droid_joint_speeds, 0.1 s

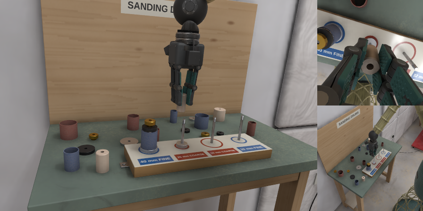R joints 150 23 13 123 -44 -38 61, 608 -240 1032, 0 1 -100, -40 -91 -1, 20. Torso joints 672. Camera 198 245 1180, 69 -67 -27, -68 -73 5

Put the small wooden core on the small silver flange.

[0.03, 0.02, -0.04, 0.04, -0.03, 0.04, 0.00, 0.91, 0.000]
